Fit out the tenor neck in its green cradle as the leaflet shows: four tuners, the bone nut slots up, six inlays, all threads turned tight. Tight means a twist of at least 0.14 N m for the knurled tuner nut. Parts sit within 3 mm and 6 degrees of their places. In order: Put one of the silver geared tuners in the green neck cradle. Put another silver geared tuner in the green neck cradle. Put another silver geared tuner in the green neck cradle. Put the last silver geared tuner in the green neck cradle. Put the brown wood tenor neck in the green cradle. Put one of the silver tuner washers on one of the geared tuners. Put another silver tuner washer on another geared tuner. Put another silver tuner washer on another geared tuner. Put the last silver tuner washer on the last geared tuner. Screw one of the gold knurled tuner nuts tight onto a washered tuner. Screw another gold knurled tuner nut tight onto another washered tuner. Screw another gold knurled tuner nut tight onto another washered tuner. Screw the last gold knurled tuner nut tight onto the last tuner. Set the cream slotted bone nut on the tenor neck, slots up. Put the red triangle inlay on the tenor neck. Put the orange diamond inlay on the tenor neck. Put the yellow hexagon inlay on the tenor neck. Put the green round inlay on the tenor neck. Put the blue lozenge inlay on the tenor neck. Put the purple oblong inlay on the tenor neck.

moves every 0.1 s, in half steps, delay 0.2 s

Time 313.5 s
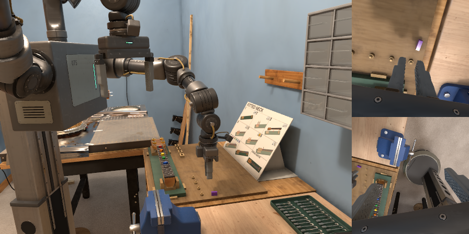C513 R469521403500600500422500437110e425440358 L526615471500600501509501400017e498514519

L504528500
L501510503500502500500
hold
hold
hold
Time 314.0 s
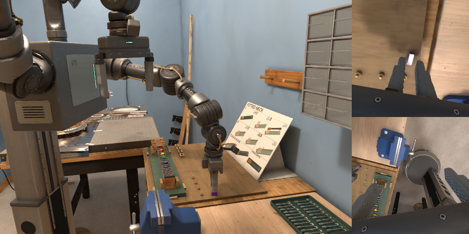C513 R469520404500600500422500437110e425440358 L529623469500600500502500400017e494523510

L500510500
L500520500
L498526499
L500524500
L500516500
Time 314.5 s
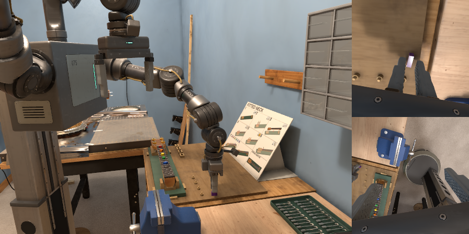C513 R469521403500600500422500437110e425440358 L529626469500600500502500400017e493525509

hold
hold
L499500502500500500483
hold
hold
hold
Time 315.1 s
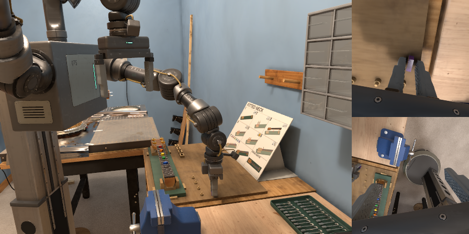C513 R469521403500600500422500437110e425440358 L529628469500600500502500400017e492528508

hold
hold
L495472502500498500500
L484446509e525460543
L461426526500496500500e539448580
L434426540500494500500e539448597
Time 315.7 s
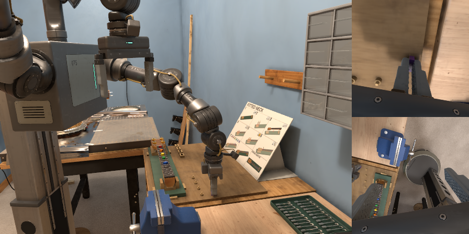C513 R469521403500600500422500437110e425440358 L529628469500600500502500400007e493526509

L415432552500492500500e532456604
L402446558499492502500e522466589
L396462562501492503500
L394472561501490503500e508480565
L394486561501490503500e505486551
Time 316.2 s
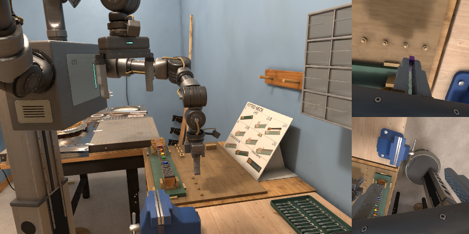C513 R469521404500600500422500437110e425440358 L511609479501600500508500400007e502514533

L399494559501492503500e502488535
L421508546501492503500e501490515
L451516529501494503500e500496504
L475514514501496503500
L492506504
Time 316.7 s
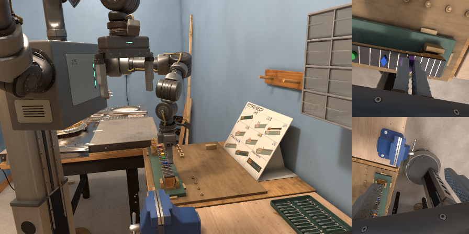C513 R469520403500600500422500437110e425439358 L486605494501600499516499401007e503510545

hold
hold
hold
hold
L499506502
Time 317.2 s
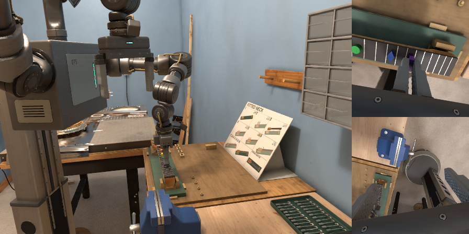C513 R469521403500600500422500437110e425439358 L483607495500600500518500402007e503510545

L499510502
L499512502
L500510500
L500510500
L500508500
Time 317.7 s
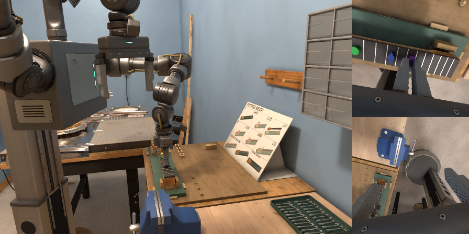C513 R469521403500600500422500437110e425439358 L483609495500600500517500402007e503512545

L499506502
L500506500
L500506500
hold
hold
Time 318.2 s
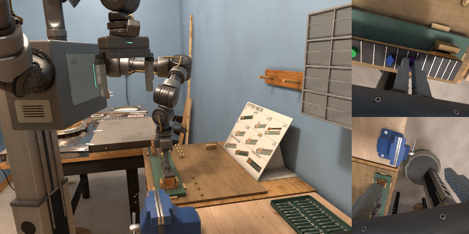C513 R469521403500600500422500437110e425439358 L483611495500600500518500402007e503514545

L499500502500500500510
L499500502500500500508
hold
L500500500
hold
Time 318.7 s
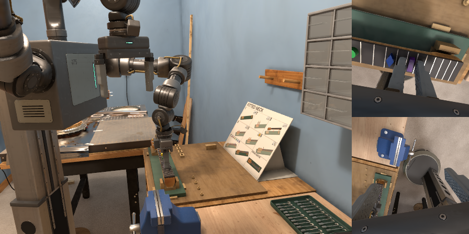C513 R469521403500600500422500437110e425439358 L483611496500600500518500402016e502514545

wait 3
L500480500
L501456503
L506430513
L512414526500500500540
L522412544500500500540
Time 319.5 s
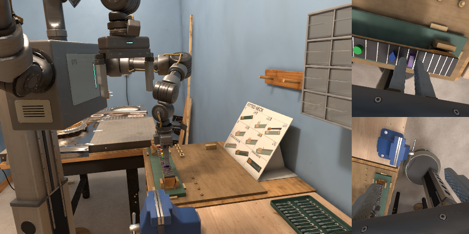C513 R469521403500600500422500437110e425439358 L483607496500600500517500402015e503510546

L529420560500500500540e488426572
L535430573500500500540
L540442581502500501540e474432587
L543452586502500501540e468438593
L545460587500500500535e463456593
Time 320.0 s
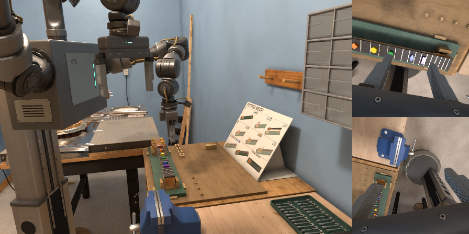C513 R469521403500600500422500437110e425439358 L491584510501600500517500402067e501492562

L542468588e462476591
L540478583e465486579
L533488567
L524494545
L511498521
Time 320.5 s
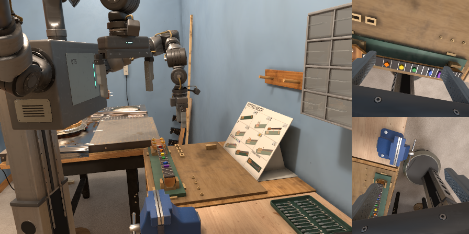C513 R469520403500600500422500437110e425439358 L502576533501600500518500402110e491482586

hold
hold
hold
L500500500
hold
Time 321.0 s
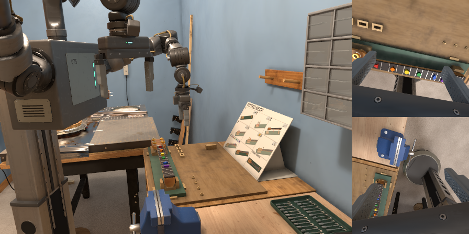C513 R469521403500600500422500437110e425439358 L504575537501600500517500402110e489482591

hold
hold
hold
hold
hold
hold
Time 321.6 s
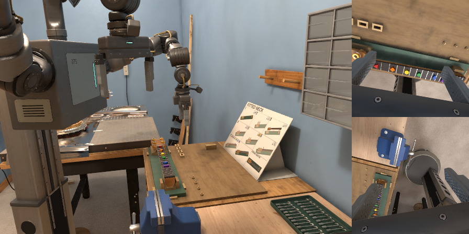C513 R469521403500600500422500437110e425439358 L504575537501600500518500402110e489482591

hold
hold
hold
hold
hold
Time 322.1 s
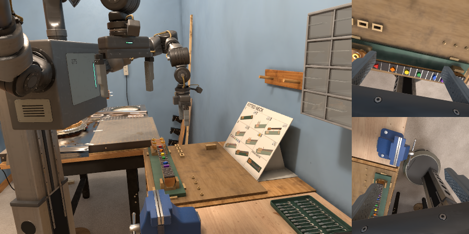C513 R469521403500600500422500437110e425439358 L504575537501600500518500402110e489482591

hold
hold
hold
hold
hold
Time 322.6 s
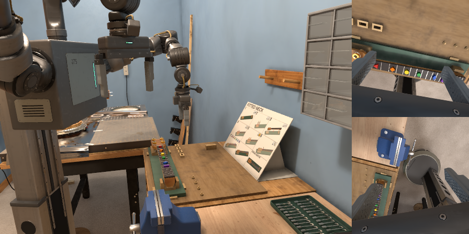C513 R469521403500600500422500437110e425439358 L504575537501600500518500402110e489482591

done
